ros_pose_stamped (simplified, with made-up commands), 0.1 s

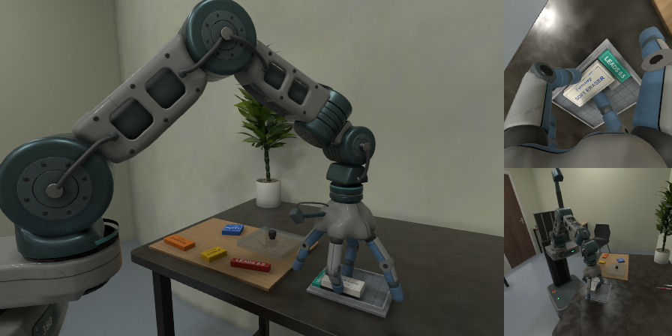R 664 -15 40, 0 0 -100, 82 57 0, 32, tips 0 -26 157, 97 0 156, 0 25 157, -97 0 156. Camera 313 -456 355, 35 92 -17, 93 -36 -2
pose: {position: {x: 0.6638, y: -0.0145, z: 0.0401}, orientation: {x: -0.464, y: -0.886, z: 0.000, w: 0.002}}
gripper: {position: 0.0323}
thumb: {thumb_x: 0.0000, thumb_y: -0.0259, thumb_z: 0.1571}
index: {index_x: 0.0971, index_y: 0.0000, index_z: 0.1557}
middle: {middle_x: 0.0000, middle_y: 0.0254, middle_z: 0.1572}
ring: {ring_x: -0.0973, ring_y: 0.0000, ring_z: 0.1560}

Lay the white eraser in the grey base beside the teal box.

pose: {position: {x: 0.6642, y: -0.0130, z: 0.0372}, orientation: {x: -0.464, y: -0.886, z: 0.000, w: 0.002}}
gripper: {position: 0.0174}
thumb: {thumb_x: 0.0000, thumb_y: -0.0204, thumb_z: 0.1548}
index: {index_x: 0.0972, index_y: 0.0000, index_z: 0.1556}
middle: {middle_x: 0.0000, middle_y: 0.0159, middle_z: 0.1535}
ring: {ring_x: -0.0978, ring_y: 0.0000, ring_z: 0.1556}
